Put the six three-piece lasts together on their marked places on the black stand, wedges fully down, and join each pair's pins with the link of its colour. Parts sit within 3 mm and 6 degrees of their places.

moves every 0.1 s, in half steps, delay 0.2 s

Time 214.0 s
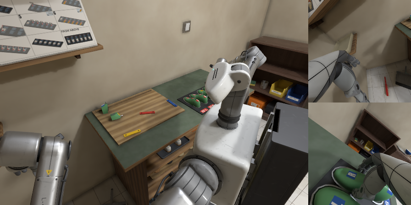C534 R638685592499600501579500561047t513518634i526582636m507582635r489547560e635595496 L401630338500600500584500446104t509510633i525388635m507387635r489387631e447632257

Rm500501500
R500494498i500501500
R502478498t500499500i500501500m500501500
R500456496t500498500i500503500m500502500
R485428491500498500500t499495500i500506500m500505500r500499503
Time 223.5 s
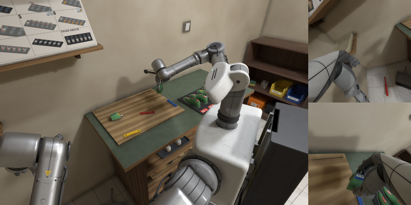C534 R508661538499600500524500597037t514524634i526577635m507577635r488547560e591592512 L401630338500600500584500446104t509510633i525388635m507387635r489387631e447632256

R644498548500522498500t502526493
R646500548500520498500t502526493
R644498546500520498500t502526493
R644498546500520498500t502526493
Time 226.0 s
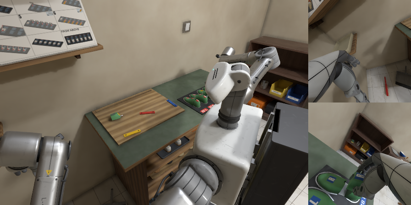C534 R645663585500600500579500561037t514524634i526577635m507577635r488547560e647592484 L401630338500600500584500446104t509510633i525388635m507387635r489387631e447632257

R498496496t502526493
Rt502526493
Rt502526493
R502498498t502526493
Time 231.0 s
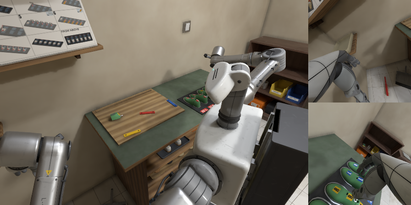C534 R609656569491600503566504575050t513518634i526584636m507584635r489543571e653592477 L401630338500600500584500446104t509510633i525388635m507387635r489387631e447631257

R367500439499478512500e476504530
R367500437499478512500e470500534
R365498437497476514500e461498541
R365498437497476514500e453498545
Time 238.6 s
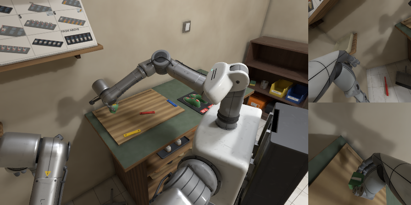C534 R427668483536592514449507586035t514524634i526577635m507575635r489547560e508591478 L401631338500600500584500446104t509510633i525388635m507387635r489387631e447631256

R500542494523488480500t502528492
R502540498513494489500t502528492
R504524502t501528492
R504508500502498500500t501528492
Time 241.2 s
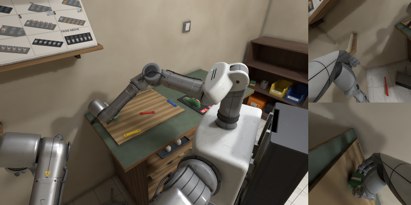C534 R427682483550579536442499582040t514522634i526579635m507577636r489547560e497603465 L401631338500600500584500446104t509510633i525388635m507387635r489387631e447631256

Rt499491500i500509500m500510500r500497507
Rt499495500i500505500r500499507
hold
Rr500500503
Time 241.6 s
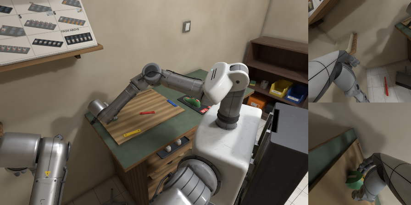C534 R427682483550579536442499582059t512513634i526589636m507588636r489544567e497603465 L401631338500600500584500446104t509510633i525388635m507387635r489387631e447631256

hold
R504496500
R504480500r500500501
R504460500502500502500e502476494
R504440500e506462494
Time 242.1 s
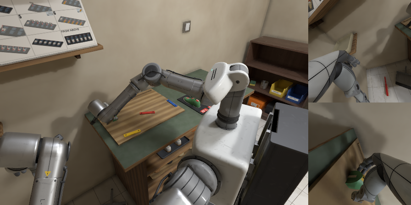C534 R427682483550579536442499582062t512512634i525590636m507590636r489544571e497603465 L401631338500600500584500446104t509510633i525388635m507387635r489387631e447631256

R504430500
R502434500
R504444502
R504448502498500500500
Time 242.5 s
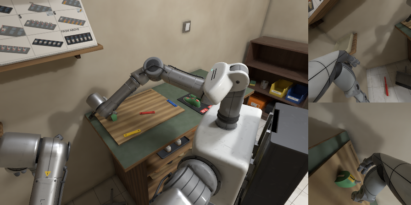C534 R427670483549579536442498582062t512512634i525590636m507590636r489544571e498595465 L401631338500600500584500446104t509510633i525388635m507387635r489387631e447631256

R504446500494500506500
R506442504482500525500e541454537
R511440507467500544500
R517458511458500557500
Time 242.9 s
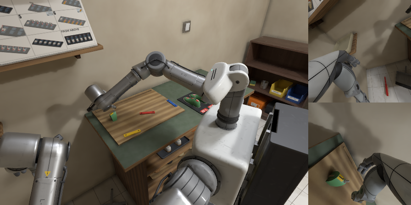C534 R427659482546582534442498582062t512512634i525590636m507590636r489544571e501589467 L401631338500600500584500446104t509510633i525388635m507387635r489387631e447631256

R517482511454500559500
R513502507461500547500
R508508503474500532500
R504508500487500515500e524508522
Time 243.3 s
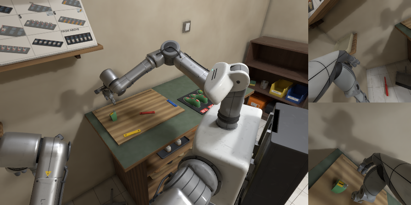C534 R428653483510599508442499582062t512512634i525590636m507590636r489544571e519581485 L401630338500600500584500446104t509510633i525388635m507387635r489387631e447631256

R502502500494500506500
R502498500
hold
hold
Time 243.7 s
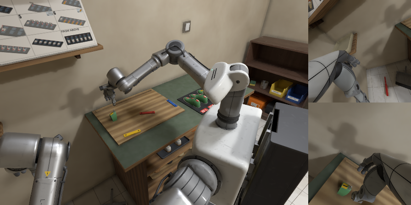C534 R428654483500600500442500581062t512512634i525590636m507590636r489544571e526583492 L401631338500600500584500446104t509510633i525388635m507387635r489387631e447632256

hold
R504486500t501504500i500497500m500496500
R502476500t501505500i500495500m500495500
R500490500t501505500m500495500
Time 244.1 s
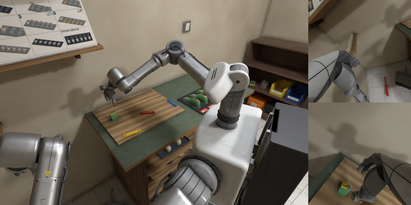C534 R428654483500600500442500582061t512512634i525590636m507590636r489544571e527583492 L401631338500600500584500446104t509510633i525388635m507387635r489387631e447631256

R498520500500498500500t501504500i500495500m500496500
R498558500t500506500m500496499r500500499
R500580500t500499500i500499500m500498500r500499500
R502572500t500502500i500498500m500498500e484538503
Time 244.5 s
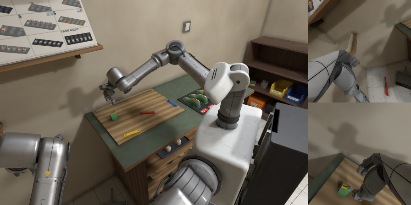C534 R427655483500600500441500581050t513518634i525584636m507583636r489544571e526583492 L401631338500600500584500446104t509510633i525388635m507387635r489387631e447631256

R502546500t500499500i500499500m500501500
R504520500
Ri500501500m500501500r500501500
hold
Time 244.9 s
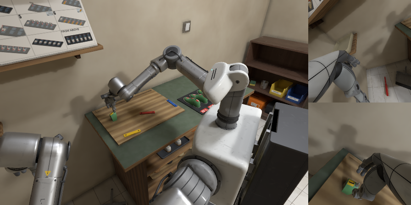C534 R427668483500600500441500581046t513519634i525582636m507582635r489543571e524590493 L401631338500600500584500446104t509510633i525388635m507387635r489387631e447631256

hold
R502522500
R502544500500498500500
R502552500
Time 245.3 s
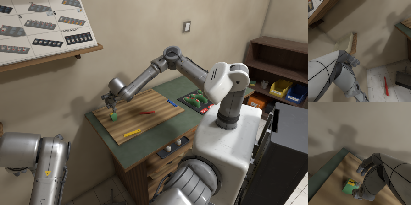C534 R427668483500600500441500581048t513519634i525583636m507583635r489544571e524591493 L401631338500600500584500446104t509510633i525388635m507387635r489387631e447631256

R502544502
R504536502
R504526500e490516497
R504512500
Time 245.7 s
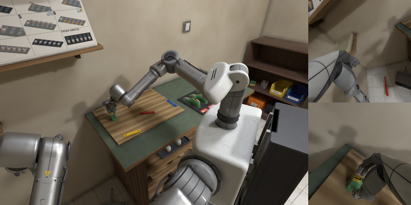C534 R427679483500600500441500581048t513519634i525583636m507583635r489544571e522597494 L401631338500600500584500446104t509510633i525388635m507387635r489387631e447631256

hold
R504500500
hold
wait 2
Rt501503500i500496500m500497500
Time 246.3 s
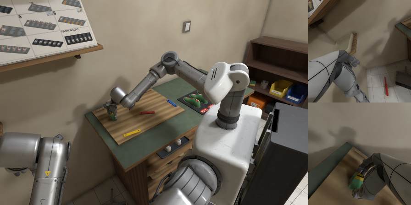C534 R427682483500600500441500581048t513519634i525583636m507583635r489544571e521599494 L401631338500600500584500446104t509510633i525388635m507387635r489387631e447631256

Rt501505500i500495500m500495500
Ri500495500m500495500
Rt501504500i500495500m500495500
Rt501503500i500494500m500495500
Rt500499500i500499500m500495500
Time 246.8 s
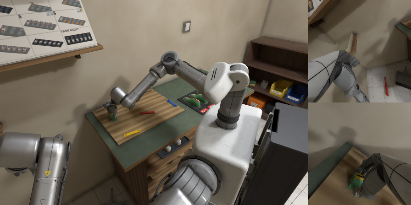C534 R427682483500600500441500581039t514523634i525578636m507578635r489544571e521599494 L401631338500600500584500446104t509510633i525388635m507387635r489387631e447631256

Rt500501500i500498500m500499500
Rt501511498i499494498m500497498r500500499
Rt502521495i499490497m500493497r500500497
Rt503528493i499487497m499489496
R502486502t502526493i499487497r500500497
R502468502t502525493i498486497m499488496r500500497
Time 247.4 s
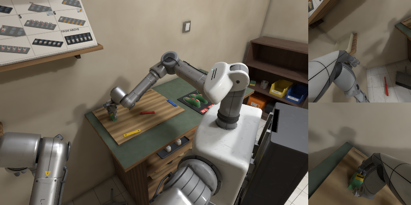C534 R427682483500600500441500581035t514524634i526575635m507574635r489544570e521599494 L401631338500600500584500446104t509510633i525388635m507387635r489387631e447631256

R523444508500506500500t502525493r500500497
R554422520500514500500t502525493r500500497e543448515
R591420536500524500500t502525493r500501497e568438525
R618436546500530500500t502525493m500489496r500501497
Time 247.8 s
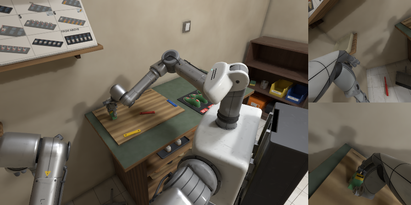C534 R428676483500600500442500581033t514525634i526575636m507574635r489544566e523595494 L401631338500600500584500446104t509510633i525388635m507387635r489387631e447631256

R634458553500534500500t502525492r500501497
R640474554500536498500t502525492r500501497
R642484556500538496500t502525493e598480531
R642490556500538496500t502525493r500501499e600484525
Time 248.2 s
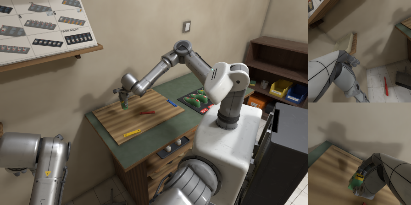C534 R450663492499600500459499591033t514525634i525575636m507574635r489545563e541585502 L401630338500600500584500446104t509510633i525388635m507387635r489387631e447631256

R644496556500538498500t502525493e606492523
R644498554500538498500t502525493e610500518
R644498556500538496500t502525493e611504512
R644500556500538496500t502525493e613508506
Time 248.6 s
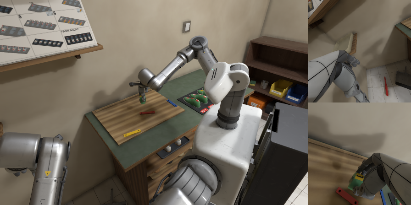C534 R479661503499600500484500599033t514525634i525575636m507574635r489546561e564582508 L401631338500600500584500446104t509510633i525388635m507387635r489387631e447632256

R642500556500538498500t502525493e616510500 L502498500
R642500554500538498500t502525493
R644500556500538498500t501525493
R644500556500538498500t501525493
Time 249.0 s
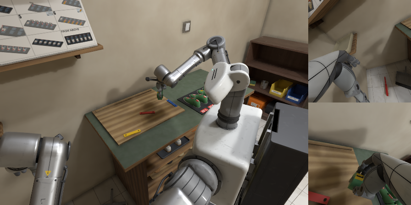C534 R508661514499600500510500599033t514525634i525575636m507574635r489546561e589583509 L401630338500600500584500446104t509510633i525388635m507387635r489387631e447632256

R644498556500536498500t501525493
R644498554500536498500t501525493
R644500554500538498500t501525493
R642500554502538498500t501525493
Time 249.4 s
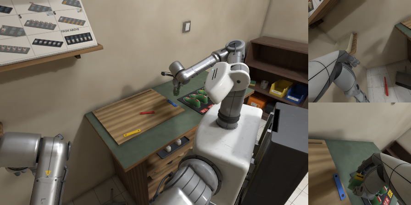C534 R537661526499600500536501593033t514525634i525575636m507574635r489546561e616589504 L401630338500600500584500446104t509510633i525388635m507387635r489387631e447632256

R642502554502538498500t501525493e585528450
R644504554500538498500t501525493e577528448
R640506552500536498500t501525493e565526451
R634510551502536498500t501525493e553520456
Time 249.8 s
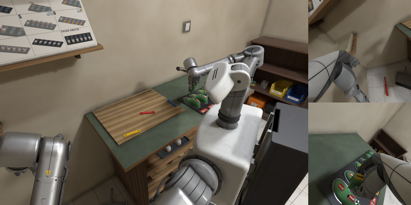C534 R566661537499600500559500581033t514525634i525575636m507574635r489546561e637594494 L401630338500600500584500446104t509510633i525388635m507387635r489387631e447632257

R607512541502530498500t501525493
R574516527502520498500t501525493
R541514513502510498500t501525493
R518506505t501525493
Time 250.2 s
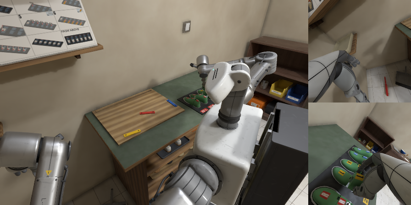C534 R592663547499600499577501564033t514525634i525575636m507574635r489546561e649599484 L401630338500600500584500446104t509510633i525388635m507387635r489387631e447632257

Rt501525493
Rt501525493
Rt501525493
Rt501525493
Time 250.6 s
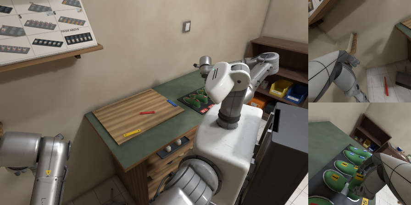C534 R597665549500600500579500561033t514525634i525575636m507574635r489546561e650599483 L401630338500600500584500446104t509510633i525388635m507387635r489387631e447632257

Rt501525493
R500498496t501525493
Rt501525493
R500498496t501525493
Rt501525493
Rt501525493
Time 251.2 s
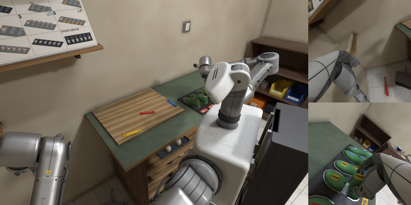C534 R597665549500600500579500561033t514525634i525575636m507574635r489546561e650599483 L401630338500600500584500446104t509510633i525388635m507387635r489387631e447632257

Rt501525493
R504500498500502502500t501525493
R506502496t501525493
R506506494502504504500t501525493
R506508494t501525493
R504510496t501525493
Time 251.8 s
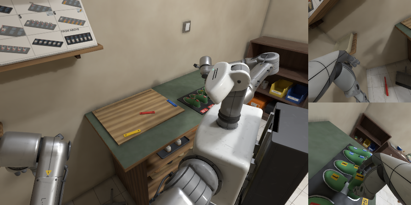C534 R598666548499600500580500560033t514525634i525575636m507574635r489546561e650599483 L401630338500600500584500446104t509510633i525388635m507387635r489387631e447632257

R502512498500500502500t500525493
R500518500t500525493
R498522502t500525493m499490497
R498528502t500525493
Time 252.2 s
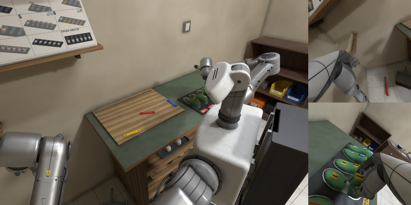C534 R598668548498600501581501559033t514525634i525575636m507574635r489546561e651599482 L401630338500600500584500446104t509510633i525388635m507387635r489387631e447632257

R500534500t500525493
R502536498t500525493
R502534500t500525493m500489496
R502528500t500525493
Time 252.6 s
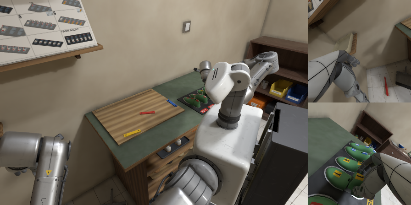C534 R597675548498600501581501559033t514525634i525575636m507574635r489546561e649598484 L401630338500600500584500446104t509510633i525388635m507387635r489387631e447632257

R502524498500502500500t500525493
R500516498t500525493
R500508498t500525493
Rt500525493
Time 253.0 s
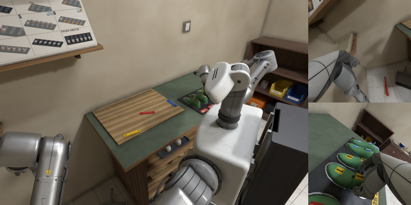C534 R598681548498600501581501559033t514525634i525575636m507574635r489546561e647597486 L401630338500600500584500446104t509510633i525388635m507387635r489387631e447632257

R502500498t500525493
Rt500525493
Rt500525493
Rt500519495i499490497m499492497
R502502500t500507499i500497499m500497499
Rt500499500i500501500m500501500
hold
R502496498i500501500m500501500
R502476498t500500499i500501500m500501500
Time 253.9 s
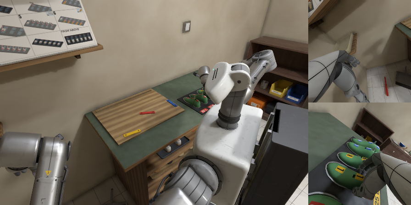C534 R597683548498600501581501559036t514523634i526576635m507575635r489546561e646597486 L401631338500600500584500446104t509510633i525388635m507387635r489387631e447632257

R498446498t500498500i500503500m500503500
R485406493500496500500t499495500i500506500m500506500r500499503
R469382484500490500500t499497500i500505500r500499506
R438406470500482500500t500499500r500499506
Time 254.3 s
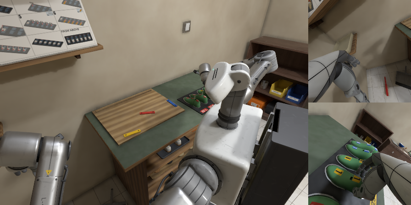C534 R597675548497600501581501559040t514522633i526578636m507577635r489546561e648597485 L401630338500600500584500446104t509510633i525388635m507387635r489387631e447632257

R413448460500478498500r500499506
R417486464500480498500r500499505
R442504474498484500500r500499504
R473506486
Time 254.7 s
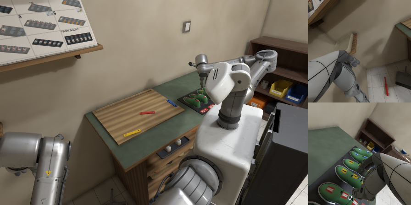C534 R583659542498600502573501569046t513519634i526582636m507581635r489544568e647596485 L401630338500600500584500446104t509510633i525388635m507387635r489387631e447632257

hold
R500498498500500500500
hold
hold
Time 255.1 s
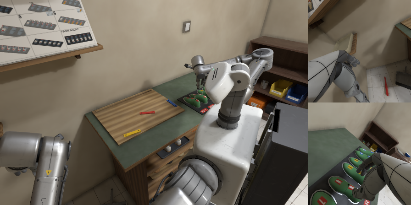C534 R578660540498600501569501572046t514519634i526582636m507581635r489544571e644595488 L401630338500600500584500446104t509510633i525388635m507387635r489387631e447632257

Rt499497501i499504501m499496498
R502500498t498488502i497514502m498482487
Rt496478501i495522501m499468466
Rt496476499i492521498m500472455
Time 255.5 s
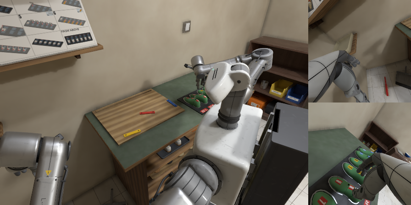C534 R578660540498600501569501572048t513518634i525585636m506579634r489544571e643595488 L401631338500600500584500446104t509510633i525388635m507387635r489387631e447632257

Rt497482497i493515496m501485465
Rm501499482
Rm501500492
Rm500500495
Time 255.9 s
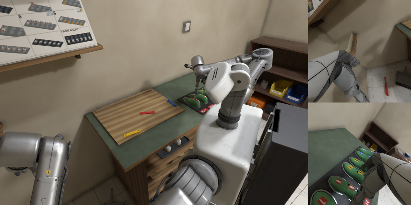C534 R578661540498600501569501572069t509491633i517606636m506547587r489544571e643595488 L401631338500600500584500446104t509510633i525388635m507387635r489387631e447632257

R500496498t500504501i500502500m500499497
R498484498500498500500t501507501i500498500
R492474495500496500500t501510501i500494500
R465478482500490500500t502511500i500491500
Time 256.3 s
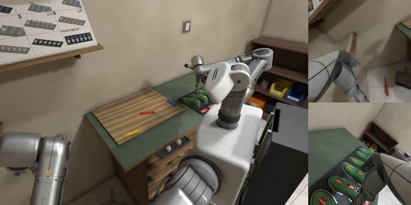C534 R578660540498600501569501572070t509492633i516608636m506547581r489544571e643595489 L401630338500600500584500446104t509510633i525388635m507387635r489387631e447632257

R432486469500482500500t502510500i500490500
R399494455500474500500t502510497i500490497
R378494446500468500500t502510494i500490493
R372496441500466498500t503510490i500490490
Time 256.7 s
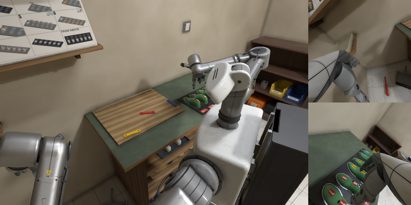C534 R568656535498600501562501578050t511505634i516596636m507547581r489544571e640594491 L401630338500600500584500446104t509510633i525388635m507387635r489387631e447632257

R372496441500464500500t502510491i500491491
R372498441498464500500t502510494i501491494e389472544
R370498441498466500500t502509498i501491498e380470539
R368500441500466500500t501506499i500497499e374472531
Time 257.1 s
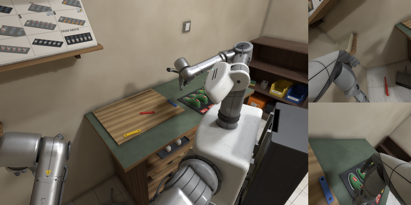C534 R541656524499600501541500591030t514519624i516582625m507547581r489544571e622590502 L401631338500600500584500446104t509510633i525388635m507387635r489387631e447631257

R370508441500466500500i500497500e373482525
R372514443498464502500t498493503i500498500e373486515
R374522443498466502500t498499502i501491498m500500498r500500498e374494509
R380538444500466502500t499497499i500499500m500500499r500499500e376508505
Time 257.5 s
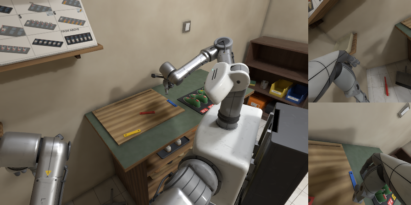C534 R513657512500600500518500598020t516525622i517576623m507547580r489544571e596585509 L401631338500600500584500446104t509510633i525388635m507387635r489387631e447632257

R386556450500468502500t501501498m500500501r500500501e378524501
R407578458500474502500t500501498m500500501r500500501e394540501
R432594471498482502500t501505499e414552502
R463582485498490502500t501506499i501495499m500500499r500500499e446550504
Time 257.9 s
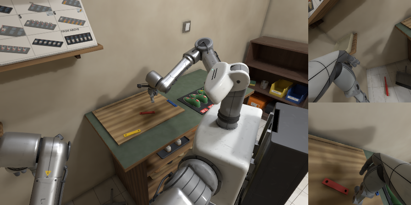C534 R488666501501600500495500600022t515522622i517574623m507547580r489543571e569585510 L401631338500600500584500446104t509510633i525388635m507387635r489387631e447631256

R488556495t500501500i500500501m500500501r500499500e474534504
R502528500500498504500t500501500i500499500m500500501r500500501
Ri499503500r500500501
Ri500501500
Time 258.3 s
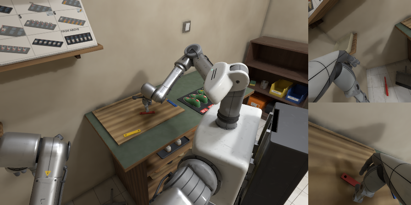C534 R481681497501600500488500599017t516526622i518573624m507547580r489543571e556594510 L401631338500600500584500446104t509510633i525388635m507387635r489387631e447632256

hold
Rm500500499
hold
R502498502
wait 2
R504500502
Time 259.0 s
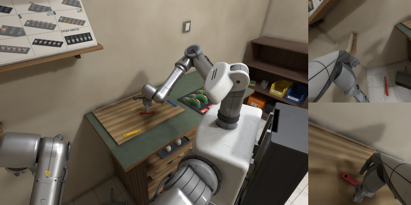C534 R481682497500600500488500599018t516527622i518575624m507547580r489543572e557595510 L401631338500600500584500446104t509510633i525388635m507387635r489387631e447632256

hold
hold
R502516500
R502532500
R502534500
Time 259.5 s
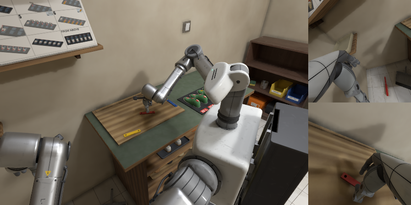C534 R481682498500600500488500599018t516527622i518575624m507547580r489543572e557595511 L401631338500600500584500446104t509510633i525388635m507387635r489387631e447632256

R502526500
R502512500
hold
hold
